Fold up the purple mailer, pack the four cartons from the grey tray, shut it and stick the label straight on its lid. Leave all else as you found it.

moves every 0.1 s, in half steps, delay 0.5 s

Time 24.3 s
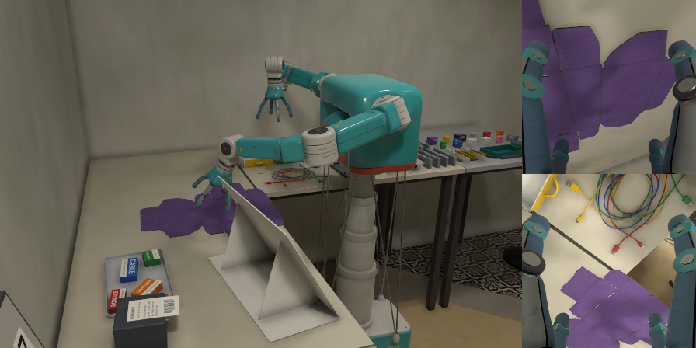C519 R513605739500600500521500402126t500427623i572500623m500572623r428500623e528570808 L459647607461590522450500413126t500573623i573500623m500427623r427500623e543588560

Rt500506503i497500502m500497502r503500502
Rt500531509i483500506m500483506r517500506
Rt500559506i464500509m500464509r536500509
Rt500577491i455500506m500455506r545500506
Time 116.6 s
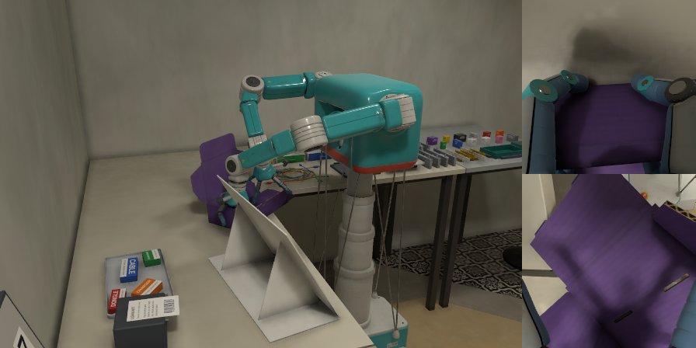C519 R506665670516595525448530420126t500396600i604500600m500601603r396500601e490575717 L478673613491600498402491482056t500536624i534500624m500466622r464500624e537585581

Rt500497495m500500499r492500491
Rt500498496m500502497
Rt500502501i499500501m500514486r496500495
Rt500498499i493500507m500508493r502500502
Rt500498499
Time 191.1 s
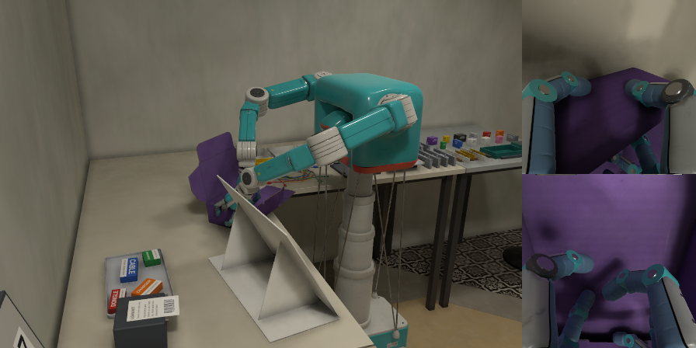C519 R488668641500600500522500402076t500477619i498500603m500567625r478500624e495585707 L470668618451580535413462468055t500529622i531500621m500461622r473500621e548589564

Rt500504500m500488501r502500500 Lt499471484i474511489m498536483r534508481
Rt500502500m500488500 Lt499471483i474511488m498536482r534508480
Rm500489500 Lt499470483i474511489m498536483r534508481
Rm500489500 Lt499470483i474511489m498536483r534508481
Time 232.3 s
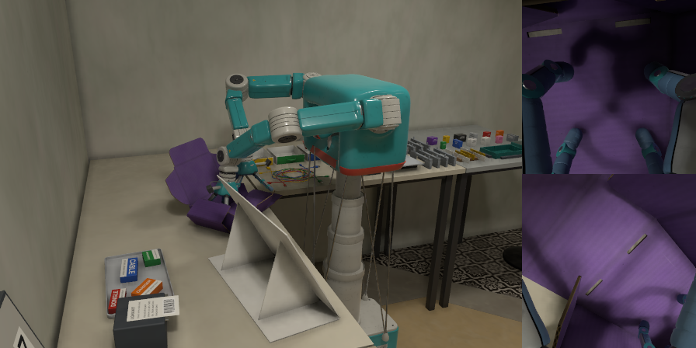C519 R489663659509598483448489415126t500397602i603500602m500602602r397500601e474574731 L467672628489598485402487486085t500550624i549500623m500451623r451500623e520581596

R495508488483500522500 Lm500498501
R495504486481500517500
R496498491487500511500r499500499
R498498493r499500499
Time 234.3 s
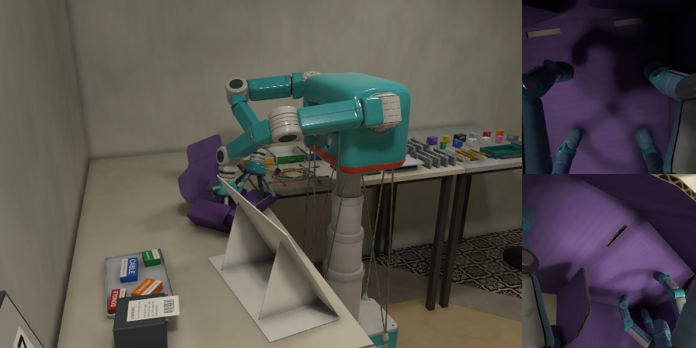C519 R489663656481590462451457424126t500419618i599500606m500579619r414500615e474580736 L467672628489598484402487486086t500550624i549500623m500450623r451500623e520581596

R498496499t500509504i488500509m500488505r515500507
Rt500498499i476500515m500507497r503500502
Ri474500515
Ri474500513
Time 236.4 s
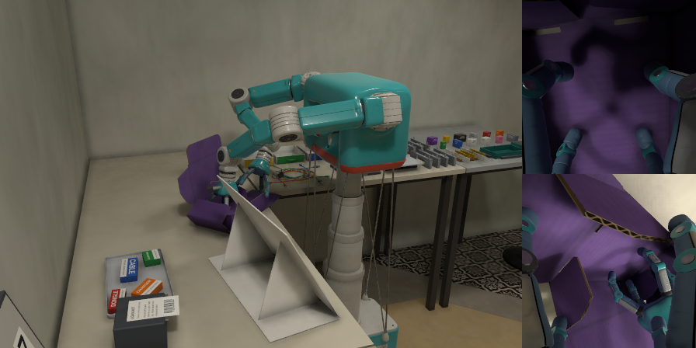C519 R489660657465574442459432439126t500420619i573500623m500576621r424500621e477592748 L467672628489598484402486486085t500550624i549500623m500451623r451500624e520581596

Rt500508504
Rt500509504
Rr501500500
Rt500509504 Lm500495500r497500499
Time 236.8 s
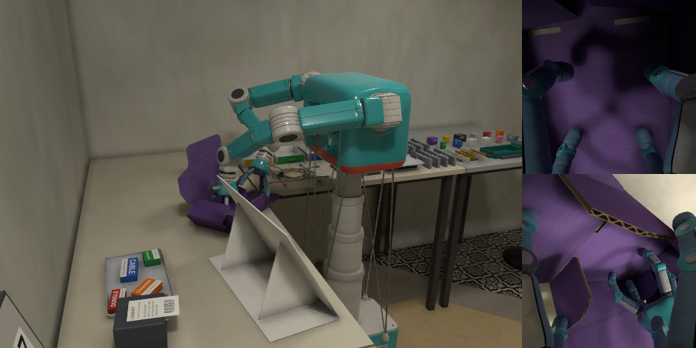C519 R490660658465574443459433438126t500420619i576500621m500576621r425500621e477591747 L467672628489598485402486486086t500550624i549500623m500451623r451500623e520581596

Rt500510504
hold
Rt500510504
Rt500509503 Lr499500500
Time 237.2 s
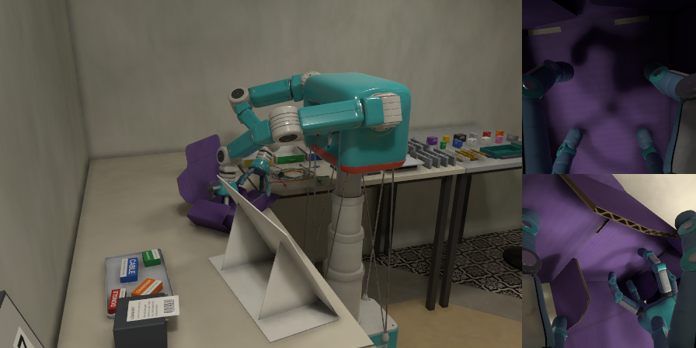C519 R490660658465574443459433438126t500421620i577500620m500576621r424500621e477591747 L467672628489598485402487486085t500550624i549500623m500451623r450500623e520581596

Rt500505502i498500501 Lm500494500
Rt500501501 Lr500500501
Rt500498500r503500502 Lm500494501
Rt500498500i500500501m500499500r502500501 Lr501500501
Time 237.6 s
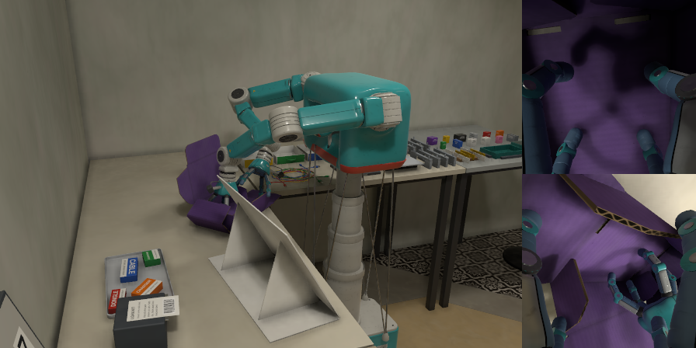C519 R490660658465574442459433438126t500425622i577500620m500576621r423500621e477592748 L467672628489598484402487486085t500550624i549500623m500451623r448500623e520581596

Rt500497499i501500500m500497502r505500503
Rt500504502i487500505m500488505r513500505 Lm500493500r501500500
Rt500517504i467500508m500469507r532500508 Lr502500500
Rt500527504i454500506m500456504r545500505
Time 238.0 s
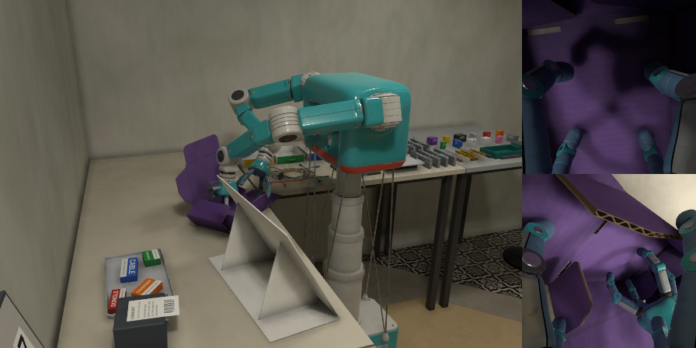C519 R489660657464572441460431440126t500431624i578500620m500576621r423500620e477593748 L467672628489598484402487486085t500550624i549500623m500451623r449500623e520581596

Rt500517502i470500504m500473502r530500503
Rt500481495i515500496m500523495r478500495 L504504501
Ri526500494r463500493 L504490501
Ri529500492r471500494 L504472501
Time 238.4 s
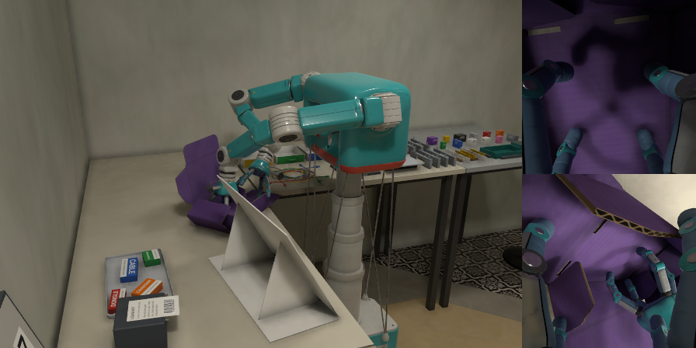C519 R489660657464572441460431440124t500432625i575500622m500570624r427500623e477593748 L467672628489598485402487486085t500550624i549500623m500451623r449500623e520581596

Rt500486496i515500495r490500497 L500472500m500499500
R502498501500500500500t500485495i503500499 L502508501500500500500m500504500
Rt500484493i495500502 L502518501m500505500
Rt500485493i493500503
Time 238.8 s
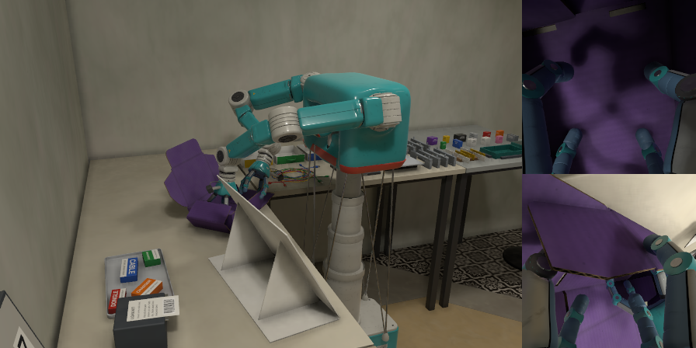C519 R489661657464571440460430441082t500448628i552500627m500543628r455500628e477595748 L467672628489598485402487486086t500550624i549500623m500451623r451500623e520581596

Rt500486493i494500502
Rt500487494i495500502
R502508507t500487495i495500502 L502494501m500501500
R505514512502500501500 L500488500497500503500
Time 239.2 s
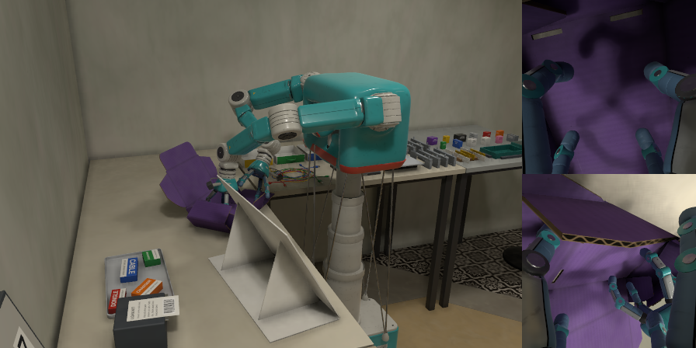C519 R488660656463570439461429441125t500433625i579500621m500572623r427500623e477594748 L467671628489598485402487486089t500550624i549500623m500447623r451500623e520580596

R506520514t500489496i496500502 L500470500496500505500
L500436500
L499410498505492504500e504434472
R500516508i497500501 L500414492519476507500e513434452
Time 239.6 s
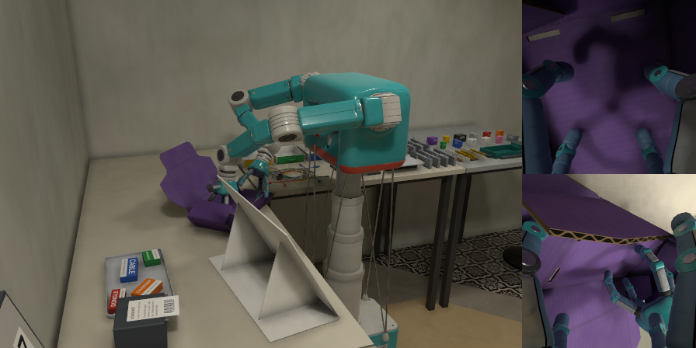C519 R488660656464570439461429441126t500429622i574500622m500572623r427500623e477594748 L467671628489598485402487486087t500550624i549500623m500450623r451500623e520580596

Rt500484494 L498430485528466510500
L495448480530462510500
Rt500483494 L488462474532462511500
L483470464534462513500
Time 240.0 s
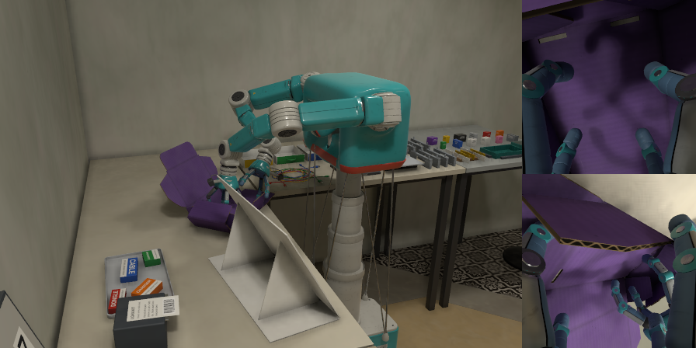C519 R489660657464571439461429441125t500434624i573500623m500572623r427500623e477594749 L467663628487598483402484486086t500550624i549500623m500450623r451500623e520575594

Rt500482493 L476476452533462515500
Rt500481492i499500500 L468482442533462515500
Rt500480491 L465490432534464513500e535518439
Rt500479490 L461500425533464515500e533522447
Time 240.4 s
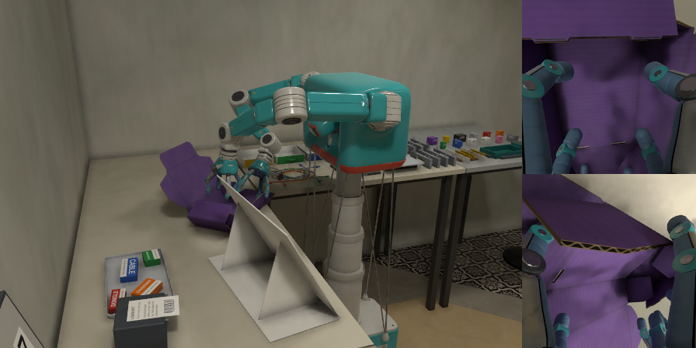C519 R489660657464571439461429441125t500434625i572500624m500572623r427500623e477594749 L466647624481598500411482457086t500550624i549500623m500450623r451500623e525563578

Rt500478490 L461518425529466514500
Rt500477489i501500500 L467544433524472511500
Rt500477488 L476552450517480507500
Rt500476487 L488528476507490504500
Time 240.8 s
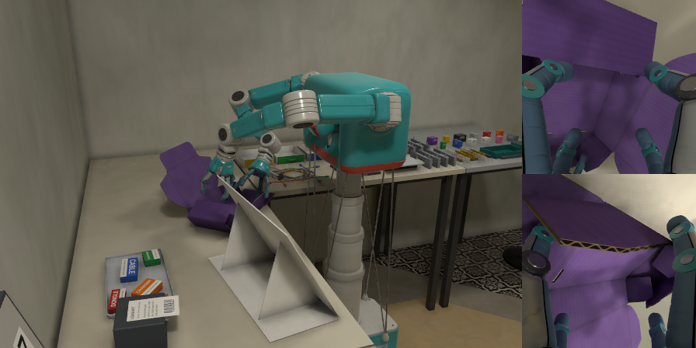C519 R489660657464571439461429441125t500434626i571500624m500572623r427500623e477594749 L461643615469594515427487433086t500550624i549500623m500450623r451500623e530564567

Rt500475486 L497504497
hold
Rt500475486
Rt500474486
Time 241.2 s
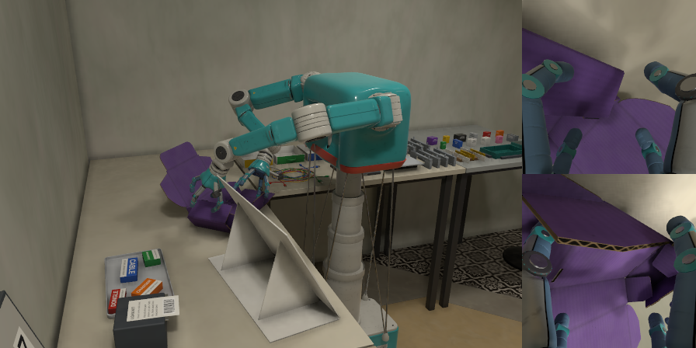C519 R489660657464571439461429441126t500433626i572500623m500572623r427500623e477594749 L452649598454585526449499414086t500550624i549500623m500450623r451500623e537576557

Rt500474486
Rt500474486 L499498502
Rt500474485
Rt500473484 L499500502
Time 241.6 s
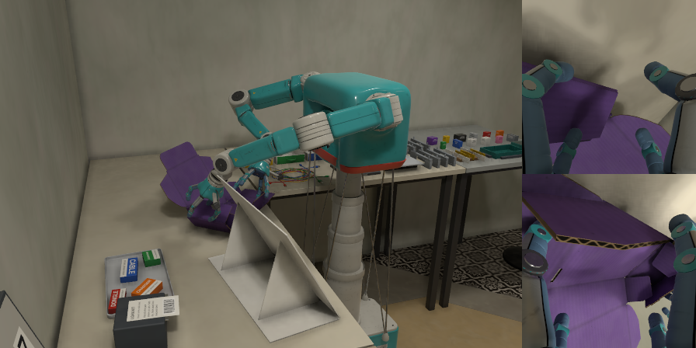C519 R489660656464570439461429441126t500431624i573500623m500572623r427500623e477594749 L451651596452584527451500413086t500550624i549500623m500450623r451500623e537576557

hold
Rt500473484
Rt500472483 L501494502t500503500i503500500m500497500r497500500
L513462506500486492500t500511500i512500500m500489500r488500500
L530426512499470481500t500520500i520500500m500481500r480500500
Rt500472482 L544430527503460476500t500519500i520500500m500480500r480500500e499414510
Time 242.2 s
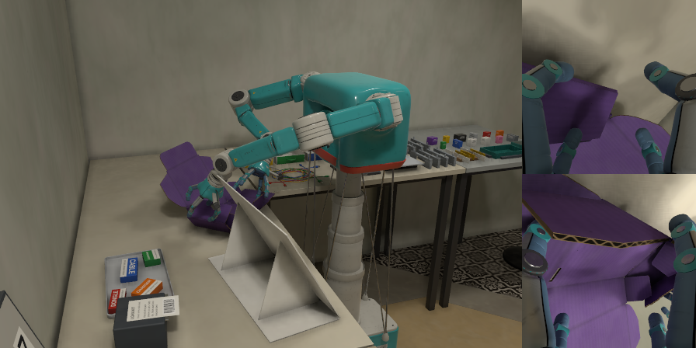C519 R489660656463570439462429441126t500431624i573500623m500572623r427500623e477594749 L451652596453584527451500413086t500550624i549500623m500450623r451500623e537576557

Rt500471482 L552458543506458477500t500512499e495434517
L551484549508458477500
L545500548508456477500
Ri499500501 L541508540508456477500
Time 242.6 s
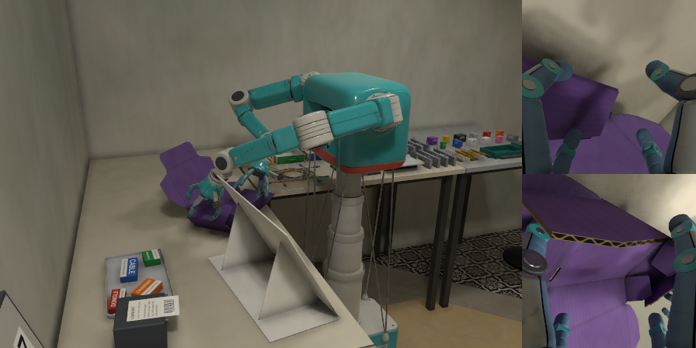C519 R489660656464570439462429441126t500430624i573500623m500572623r427500623e477594749 L453646597454586523458502409099t500557624i556500623m500444624r444500624e537568557

L540514530510458480500
Ri498500501 L549516520508458477500
L558514514505460474500
L567520519497472472500e492492514
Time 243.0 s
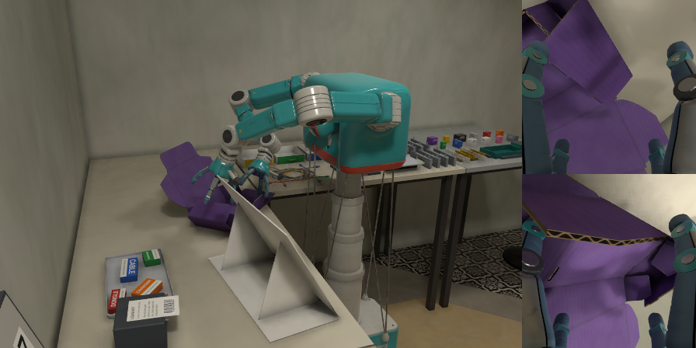C519 R489660656463570439462429441126t500428623i573500623m500572623r427500623e477594749 L464639605464592514490511401126t500572623i573500623m500427623r427500623e536558561

Ri498500500 L572530524491488471500e486498521
Rt500474484 L558556524490496475500e476524529
L533582522493500481500e471550531
L510598515497500489500e470564535
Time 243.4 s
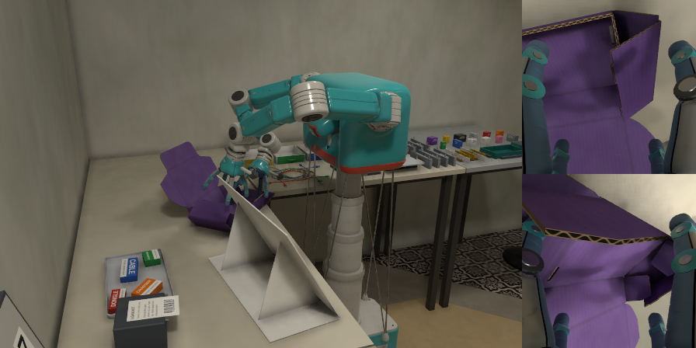C519 R489660656463570439462429441126t500428623i574500623m500572623r427500623e477594749 L473642610474596510520516403126t500573623i573500623m500427623r427500623e535557562

L497610510498500491500r508500503e473580532
Rt500475484i500500501 L485588510r518500509
Ri501500500 L476548510r519500509
Rt500477486 L469514514r505500502
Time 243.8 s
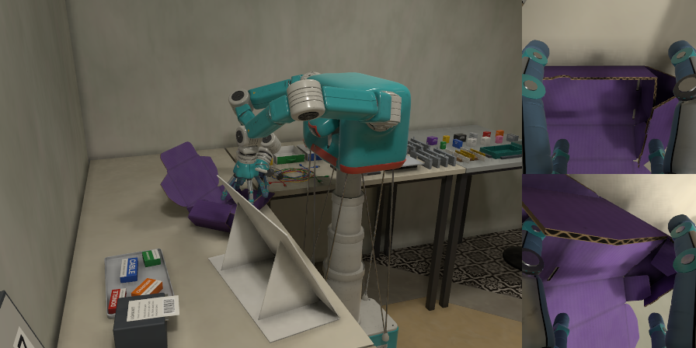C519 R489659656463570439462429441126t500427623i572500623m500572623r427500623e477594749 L488652615494600502536505407126t500573623i573500623m500427623r424500622e530560569

Rt500479486 L470510517r499500500
Rt500479486 L476518512
Rt500479486 L486524505
Rt500479487 L493518502
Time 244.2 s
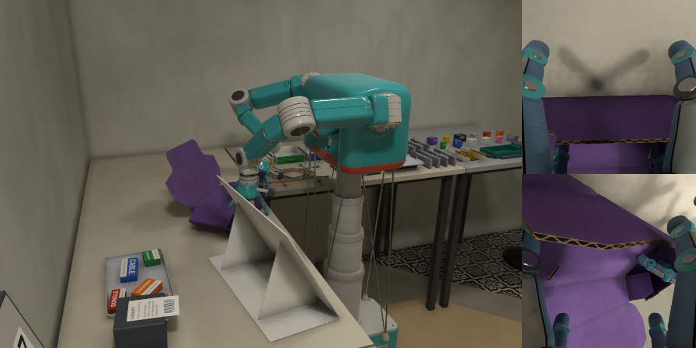C519 R489659656464571440461430440126t500425622i573500623m500572623r427500623e477593749 L487670618497600500536501407126t500573623i573500623m500427623r426500622e525573575

hold
Rt500480488
Lm500501500
Li498500501
